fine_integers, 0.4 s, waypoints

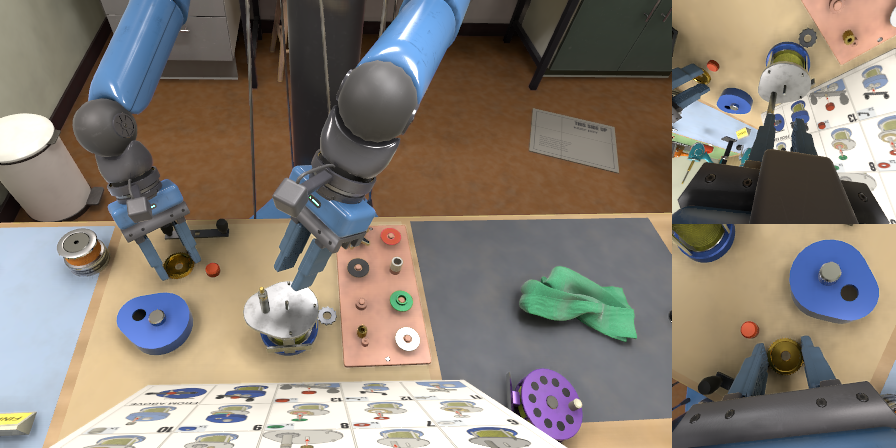R 458 -167 19, 34 32 -89, 69 -73 0, 44. L 529 37 153, 35 -33 -88, 68 73 0, 24. Base. Camera 797 94 600, -61 -3 -79, -10 99 4
45791,-16686,1916,-26865,-10654,-6621,4392,52897,3736,15347,9786,24761,-2497,2422,0,0,0

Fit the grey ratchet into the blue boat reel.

45820,-16700,1893,-26874,-10650,-6640,4108,51952,6138,15118,11668,23084,-3910,3922,9,2,-1
